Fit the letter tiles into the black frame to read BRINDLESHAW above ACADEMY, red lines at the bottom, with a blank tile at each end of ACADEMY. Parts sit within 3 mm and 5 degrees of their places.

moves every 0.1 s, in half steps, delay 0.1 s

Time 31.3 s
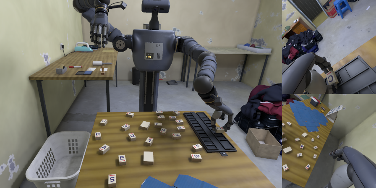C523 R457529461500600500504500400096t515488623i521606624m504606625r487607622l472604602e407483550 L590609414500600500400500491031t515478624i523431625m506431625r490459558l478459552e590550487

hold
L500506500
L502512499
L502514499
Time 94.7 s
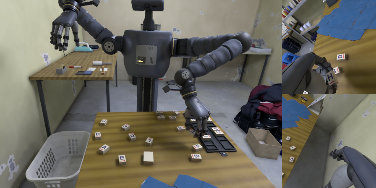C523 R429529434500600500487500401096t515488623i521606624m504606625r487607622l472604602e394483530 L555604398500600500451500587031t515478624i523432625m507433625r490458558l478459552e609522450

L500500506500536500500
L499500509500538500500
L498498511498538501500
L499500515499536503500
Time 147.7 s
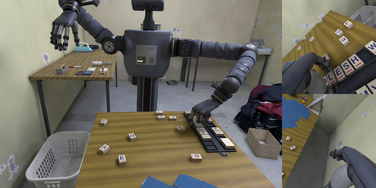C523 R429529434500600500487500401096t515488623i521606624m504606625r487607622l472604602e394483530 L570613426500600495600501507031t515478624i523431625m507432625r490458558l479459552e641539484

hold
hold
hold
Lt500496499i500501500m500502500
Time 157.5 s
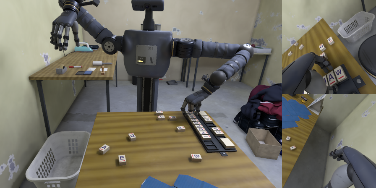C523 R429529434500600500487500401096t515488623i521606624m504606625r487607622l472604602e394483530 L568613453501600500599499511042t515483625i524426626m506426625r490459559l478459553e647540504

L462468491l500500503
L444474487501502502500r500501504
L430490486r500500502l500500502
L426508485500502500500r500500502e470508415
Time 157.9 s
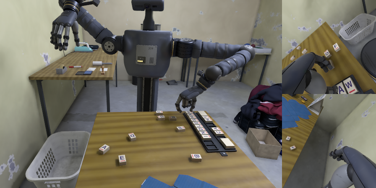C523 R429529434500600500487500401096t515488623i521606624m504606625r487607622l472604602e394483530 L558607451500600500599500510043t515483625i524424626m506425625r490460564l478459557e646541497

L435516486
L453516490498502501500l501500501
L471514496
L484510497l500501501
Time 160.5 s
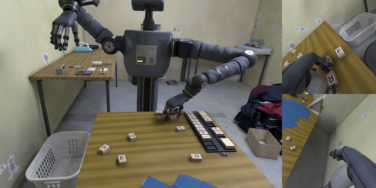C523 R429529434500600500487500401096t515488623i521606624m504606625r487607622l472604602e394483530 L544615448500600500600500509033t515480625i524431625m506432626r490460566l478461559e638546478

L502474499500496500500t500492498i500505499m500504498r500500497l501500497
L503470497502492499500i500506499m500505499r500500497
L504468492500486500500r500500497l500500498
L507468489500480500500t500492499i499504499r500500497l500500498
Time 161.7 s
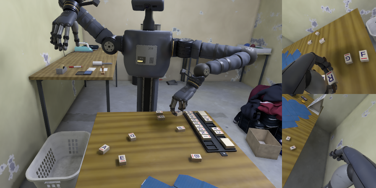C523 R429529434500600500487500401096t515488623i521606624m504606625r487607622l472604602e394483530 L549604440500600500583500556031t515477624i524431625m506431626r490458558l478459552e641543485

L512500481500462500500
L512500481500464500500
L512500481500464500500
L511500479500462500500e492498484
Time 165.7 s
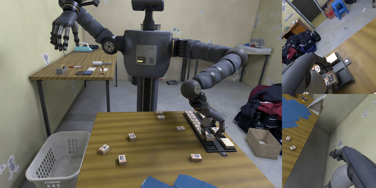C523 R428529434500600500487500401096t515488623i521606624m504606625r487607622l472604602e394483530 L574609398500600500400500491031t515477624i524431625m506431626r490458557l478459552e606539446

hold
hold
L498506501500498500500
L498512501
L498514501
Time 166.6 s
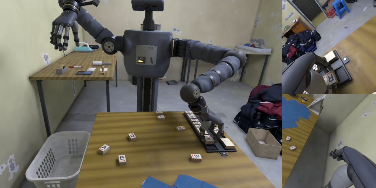C523 R429529434500600500487500401096t515488623i521606624m504606625r487607622l472604602e394483530 L573613398500600500400500490031t515477624i524431625m506431626r490458557l478459552e605541446

L500508500
hold
hold
Lt501494499i500503499m500503499r500499500
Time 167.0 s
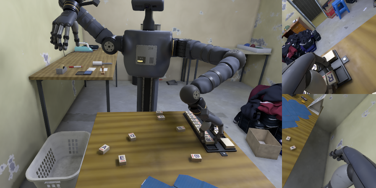C523 R428529434500600500487500401096t515488623i521606624m504606625r487607622l472604602e394483530 L574614398501600500401501490031t515477624i523431625m506431625r490458557l478459552e605541445

Lt500498500i500501500m500501500r500499500
L500504500t500501500i500499500m500499500r500501500
L500502500t500502500i500498500m500498500r500501500
L500496500t500503500i500496500m500496501
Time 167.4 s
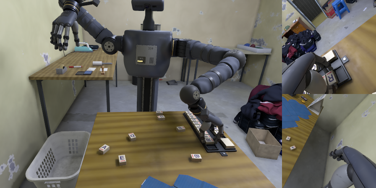C523 R429529434500600500487500401096t515488623i521606624m504606625r487607622l472604602e394483530 L574614398501600500400501490032t515479624i524431625m506431625r490458558l478459552e605541445

L498490501t500504500i500495500m500495501
L494478496t500508500i500490500m500490500r500500503l501502502
L489468489t500506500r500500504l501502503
L478466476500502500500m500494500r500501503l500501502
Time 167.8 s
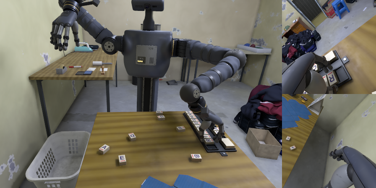C523 R429529434500600500487500401096t515488623i521606624m504606625r487607622l472604602e394483530 L573613398500600500400500490041t515482624i524426625m506427625r490459558l478459552e605540445

L470472464500506500500r500500502l500500502
L459484453500508500500r500500502l500500502e446492475
L450496446500508500500e432498472
L449508444500508500500r499500502l500500502e429506476
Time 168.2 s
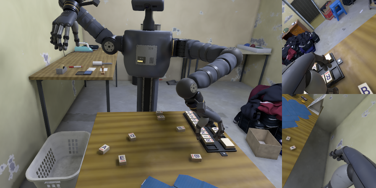C523 R429529434500600500487500401096t515488623i521606624m504606625r487607622l472604602e394483530 L567606390500600500400500494053t515487624i524419625m506419625r491459562l479461556e597538442

L455514449500506500500r499500502
L466516460498504501500r500500502l500500502
L474518471498504501500r500500502
L485516482
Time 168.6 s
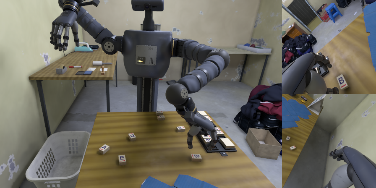C523 R428529434500600500487500401096t515488623i521606624m504606625r487607622l472604602e394483530 L557608379500600500400500498053t515487624i524419625m506419625r490459564l478461558e582540437

L490510491r500501501l501500501
L497506497500502500500
hold
hold
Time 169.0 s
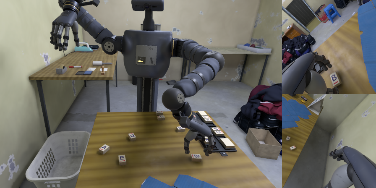C523 R428529434500600500487500401096t515488623i521606624m504606625r487607622l472604602e394483530 L554611377500600500400500500053t515487624i524419625m506419625r490460566l479461559e578542437

hold
L500510500t500496500i500504500m500504500
L500522500t500495500i500505500m500505500
L500526500t500495500i500505500m500505500
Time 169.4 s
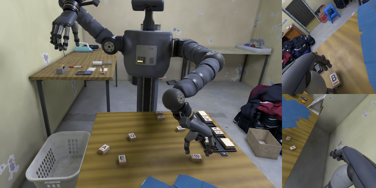C523 R429529434500600500487500401096t515488623i521606624m504606625r487607622l472604602e394483530 L554612377500600500400500500052t515487624i524420625m506420625r490460566l479461560e578543437

L502520499t500496500i500505500m500505500
L503512501t500496500i500505500m500505500
L501504502t500496500i500505500m500505500
L500500500t500496500i500505500m500505500
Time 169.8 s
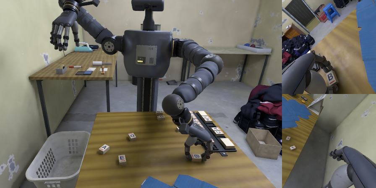C523 R428529434500600500487500401096t515488623i521606624m504606625r487607622l472604602e394483530 L554616377500600500400500500039t515481624i524427625m506427625r490460566l479461560e577546437

Lt500496500i500505500m500505500
L500496500t500501500i500505500m500505500
L500490500t500498500i500501500m500501500
L501478502498502501500t500492498i500502499m500502498r500499498l500500498
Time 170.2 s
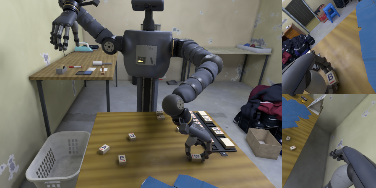C523 R428529434500600500487500401096t515488623i521606624m504606625r487607622l472604602e394483530 L554616377500600500400500500033t515479625i524432626m506432626r490460566l479461560e577546437

L501468502500506500500t501490498m500501499r500500497
L503466503500514500500t501490498i499504499m500504499r500500497l501500497
L505468502500522500500t500492499r500500497e527468503
L508472505500528500500r500500497l501500498
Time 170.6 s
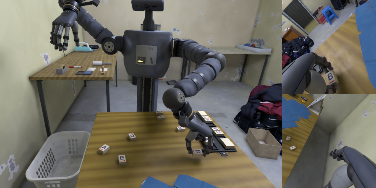C523 R428529434500600500487500401096t515488623i521606624m504606625r487607622l472604602e394483530 L555610377500600500400500506031t515477624i524431625m506431625r490460564l479461557e580542437

L507476506500532500500r500500497l500500498
L507484508500536500500
L509490507500536500500t501492499r500499497l500500498
L508496505500536500500
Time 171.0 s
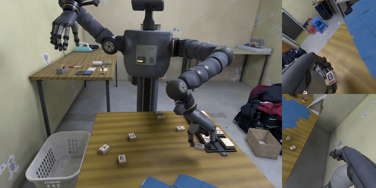C523 R428529434500600500487500401096t515488623i521606624m504606625r487607622l472604602e394483530 L556605378500600500404500530031t515478624i523431625m506431625r490460560l479461555e589536439

L508498505500538500500
L509500507500538500500r499499499l500499499
L509500507500538500500
L508500505500536500500e539488519
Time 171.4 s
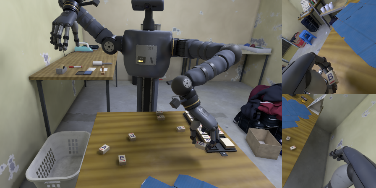C523 R428529434500600500487500401096t515488623i521606624m504606625r487607622l472604602e394483530 L558604379500600500415500553031t515478625i523431625m506431625r490459558l479461553e598534442

L508500505500536500500e537486520
L507500508501538502500
L509498507500538500500
L508498505500536500500
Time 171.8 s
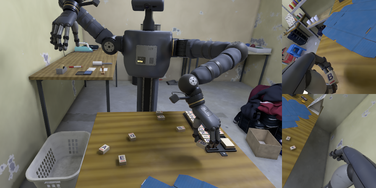C523 R428529434500600500487500401096t515488623i521606624m504606625r487607622l472604602e394483530 L560605381500600500436500577031t515478625i523431625m506431625r490459558l478460553e606533447

L508500505500536500500
L509500507500538500500
L509500507500538500500
L509500507501536502500e531492525
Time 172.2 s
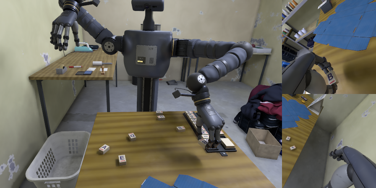C523 R428529434500600500487500401096t515488623i521606624m504606625r487607622l472604602e394483530 L562604382500600500461500592031t515478625i523431625m506431625r490459558l478460553e615533452

L508500505501536502500
L508498505500538500500
L509500507500538500500
L509500507498536501500
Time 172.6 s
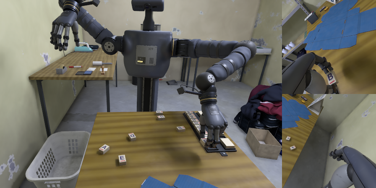C523 R428529434500600500487500401096t515488623i521606624m504606625r487607622l472604602e394483530 L564604384500600500489500599031t515478625i523431625m506431625r490459558l478460553e621532457

L507500508498536501500
L507500508500538500500
L508500505500538500500
L508500505500538500500
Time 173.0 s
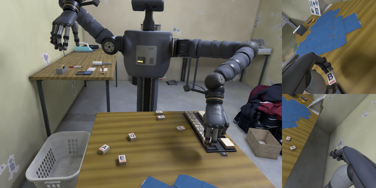C523 R429529434500600500487500401096t515488623i521606624m504606625r487607622l472604602e394483530 L565605385500600500517500598031t515478625i523431625m506431625r490459558l478460553e626533462

L509498507500538500500e511496513
L509498507500538500500e508494510
L508500505500538500500
L509502507500536500500
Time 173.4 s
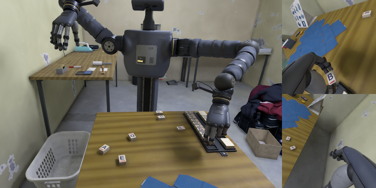C523 R429529434500600500487500401096t515488623i521606624m504606625r487607622l472604602e394482530 L567604387500600500545500589031t515478625i523431625m506431625r490459558l478460553e629532466

L508500505500538500500
L509500507500538500500
L509498507500538500500
L509500507500538500500
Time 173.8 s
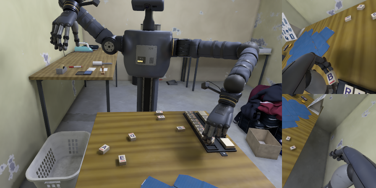C523 R429529434500600500487500401096t515488623i521606624m504606625r487607622l472604602e394483530 L569604388500600500568500573031t515478625i523431625m506431625r490459558l478460553e631534467

L508500505500538500500
L508500505500538500500
L507500506500538500500
L507500508500538500500
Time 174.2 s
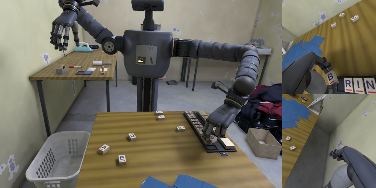C523 R429529434500600500487500401096t515488623i521606624m504606625r487607622l472604602e394483530 L571604389500600500586500551031t515478625i523431625m506431625r490459558l478460553e630538467

L507502508500538500500e487506483
L507506506500536500500
L507512506499532498500
L506516504499524498500
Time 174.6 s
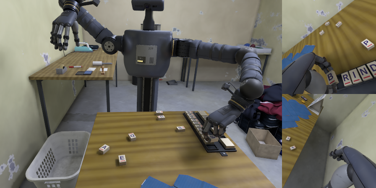C523 R429529434500600500487500401096t515488623i521606624m504606625r487607622l472604602e394482530 L573605391499600500597501524031t515478625i523431625m506431625r490459558l478460553e628540464

L505518502500516500500
L503516501500510500500
L501512502500506500500
hold
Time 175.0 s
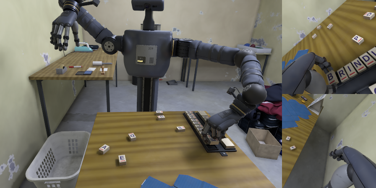C523 R429529434500600500487500401096t515488623i521606624m504606625r487607622l472604602e394483530 L574609392500600500599500511031t515478625i523431625m506431625r490459558l478460553e626542462

hold
hold
hold
L500504500
L499510498500502500500
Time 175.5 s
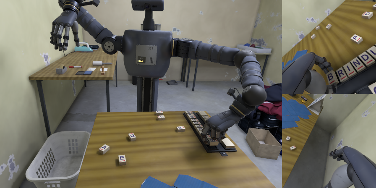C523 R429529434500600500487500401096t515488623i521606624m504606625r487607622l472604602e394483530 L574609392500600500600500509031t515478625i523431625m506431625r490459558l478460553e626543462

L499514498
L500514500
L501512502
L500512500
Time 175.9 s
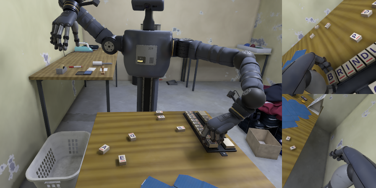C523 R428529434500600500487500401096t515488623i521606624m504606625r487607622l472604602e394483530 L574612391500600500600500508031t515478625i523431625m506431625r490459558l478460553e625544461

L500510500
L500506500
hold
hold
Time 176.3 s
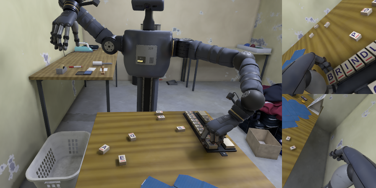C523 R429529434500600500487500401096t515488623i521606624m504606625r487607622l472604602e394482530 L573614391499600500600501509031t515478625i523432625m507432625r490459558l478460553e625545461

Lt500496500i500501500m500502500
Lt500499500i500499500m500500501
Lt500501500i500498500m500498500
L503502501t500502500i500497500m500497500
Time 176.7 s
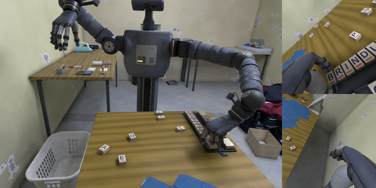C523 R428529434500600500487500401096t515488623i521606624m504606625r487607622l472604602e394482530 L573614391499600499600501509033t515479625i524431625m507432625r490459558l478460553e625545461

L501496502t500503500i500496500m500495500
L498488501t500507500i500492500m500491500r500500502l500500502
L491478499500498500500t500507499i500491500m500490500r500500503l500501504
L480470499500494500500r500500504e499480496
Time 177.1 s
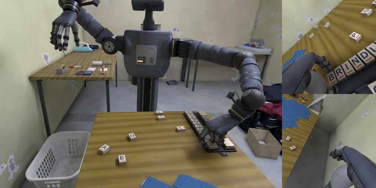C523 R429529434500600500487500401096t515488623i521606624m504606625r487607622l472604602e394483530 L573612392500600500600500509045t515484625i524424625m507424625r490459559l478460554e625545461

Re500502500 L461466498500490500500r500500504l501501504
L441470497500486500500
L423482495500480500500r500500502e485480482
L408490494500476500500r500500502l500500501
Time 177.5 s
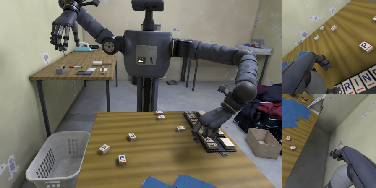C523 R429529434500600500487500401096t515488623i521606624m504606625r487607622l472604602e394483530 L563606391500600500598500518053t515487624i524420625m507419625r490459564l479461558e624542460

L400498495500474500500l500500501
L395500494500474500500
L395500494500474500500r500501501e447472460
L395500494500474500500
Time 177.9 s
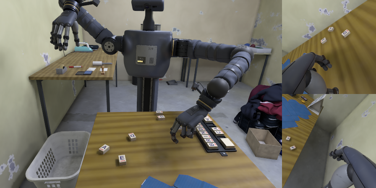C523 R429529434500600500487500401096t515488623i521606624m504606625r487607622l472604602e394483530 L541606389500600500593500537053t515488624i524419625m507419625r490459565l478461559e617537453

L395500494498472501500
L393500495498472501500
L395498494501474502500e409458464
L397498494501472502500e400460467
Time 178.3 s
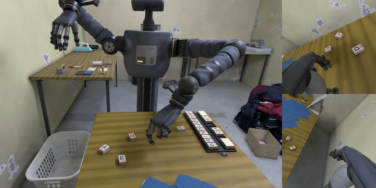C523 R429529434500600500487500401096t515488623i521606624m504606625r487607622l472604602e394483530 L517606388500600500584500555053t515488624i524419625m507419625r490460566l478461559e601530444

L395498494500472500500e396472473
L395500494500472500500e392482479
L395502494498472501500
L397504494498474501500e404518489
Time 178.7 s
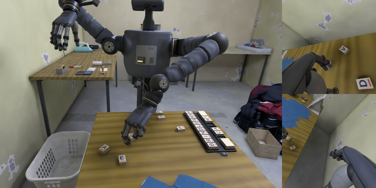C523 R428529434500600500487500401096t515488623i521606624m504606625r487607622l472604602e394483530 L494606387500600500571499571053t515488624i524419625m507419625r490460566l478461559e579523438

L405508493500474500500e417548490
L416514493501476502500e426546498
L435516497499482503500
L452516499498488501500
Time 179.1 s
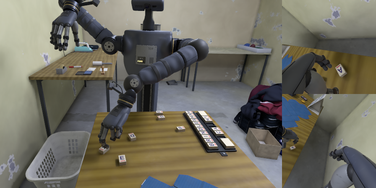C523 R428529434500600500487500401096t515488623i521606624m504606625r487607622l472604602e394483530 L474608385500600501557500582053t515488624i524419625m507419625r490460566l478461559e559530436

L470514499500492500500
L485512499500496500500
L496506500
hold
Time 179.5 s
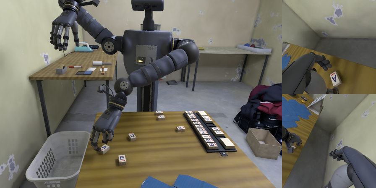C523 R428529434500600500487500401096t515488623i521606624m504606625r487607622l472604602e394483530 L468611385500600500552500585053t515488624i524419625m507419625r490460566l478461559e550534437

L500500500
hold
L500502500t500495500i500504500m500504500
L499510498t500494500i500505500m500505500
L499520498i500505500m500505500
L500524500t500496500i500505500m500505500
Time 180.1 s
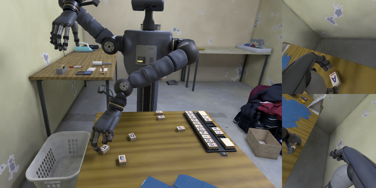C523 R428529434500600500487500401096t515488623i521606624m504606625r487607622l472604602e394483530 L468612385500600500553500585047t515484624i524423625m507422625r490460566l478461559e550535437

L502520499t500497500i500505500m500505500
L502512499t500497500i500505500m500505500
L500506500t500497500i500505500m500505500
Lt500497500i500505500m500505500
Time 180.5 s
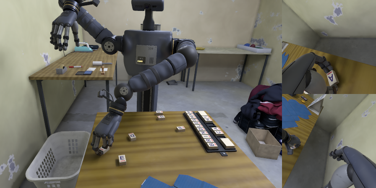C523 R428529434500600500487500401096t515488623i521606624m504606625r487607622l472604602e394483530 L468616385500600500553500585036t515480624i524429625m507428625r490460566l478461559e549538437

Lt500496500i500505500m500505500
L501494502t500499500i500501500m500501500
L501488502500498500500t500495499i500502499m500502499r500500499l501500499
L506478500500496500500t500492499i500503499r500500497l501500497
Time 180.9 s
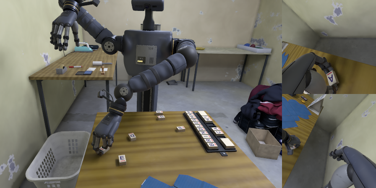C523 R428529434500600500487500401096t515488623i521606624m504606625r487607622l472604602e394483530 L468616385500600500553500585032t515480624i524432626m507432626r490460566l478461559e549538437

L516470503500494500500t500491499i500504499m500504499
L529466504500486500500r500500497l501500497
L540468509500478500500t501493499r500500497l501500498e537474497
L555472509500472500500l500500498e545478496
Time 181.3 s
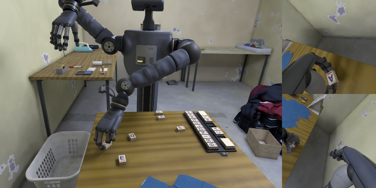C523 R428529434500600500487500401096t515488623i521606624m504606625r487607622l472604602e394483530 L471610385500600500547500588031t515478624i524432625m507432626r490460563l479461556e553533437

L564478512500468500500i499504499r500500497l500499498e546474498
L571482512500464500500e545472500
L571490514502462499500e541478502
L573496513502462499500r500499499l500499499e539484502
